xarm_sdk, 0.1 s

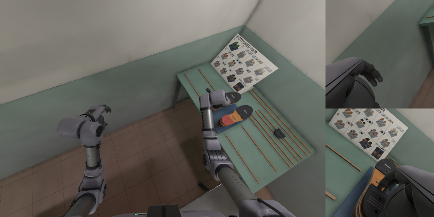R 542 -398 950, 0 1 -100, 39 -92 -1, 61, tips 15 9 124, 24 85 125, 5 85 125, -12 43 56, -28 40 51. L 430 310 1058, 0 0 -100, -100 0 0, 63, tips 15 -7 124, 24 -86 125, 5 -86 125, -11 -40 66, -27 -38 59. Base. Camera 218 -2 1652, 39 -2 -92, -4 -100 0
right.set_servo_cartesian([542.0, -398.3, 949.8, -179.6, 0.1, 23.0])
right.set_gripper_position(538)
right.move_thumb(15.0, 8.8, 124.4)
right.move_index(23.9, 84.6, 125.4)
right.move_middle(5.0, 84.6, 125.4)
right.move_ring(-11.7, 42.5, 55.8)
right.move_little(-27.8, 40.2, 50.8)
left.set_servo_cartesian([430.3, 310.0, 1057.7, -179.8, 0.0, -90.1])
left.set_gripper_position(561)
left.move_thumb(15.0, -7.4, 124.2)
left.move_index(24.0, -85.5, 125.4)
left.move_middle(5.0, -85.9, 125.5)
left.move_ring(-11.3, -39.5, 65.8)
left.move_little(-27.1, -37.8, 59.2)
base.move(0.0, 0.0, 0.0)

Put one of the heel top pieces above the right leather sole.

right.set_servo_cartesian([541.8, -398.1, 949.8, -179.6, 0.1, 23.0])
right.set_gripper_position(540)
right.move_thumb(15.0, 7.8, 124.4)
right.move_index(23.9, 85.6, 125.4)
right.move_middle(5.0, 85.6, 125.4)
right.move_ring(-11.6, 42.6, 55.8)
right.move_little(-27.3, 39.5, 51.3)
left.set_servo_cartesian([430.2, 310.1, 1057.8, -179.8, 0.0, -90.1])
left.set_gripper_position(566)
left.move_thumb(15.1, -7.4, 124.2)
left.move_index(24.5, -85.6, 125.4)
left.move_middle(5.0, -86.0, 125.5)
left.move_ring(-11.6, -39.5, 65.9)
left.move_little(-27.4, -37.7, 59.3)
base.move(0.0, -0.1, 0.0)
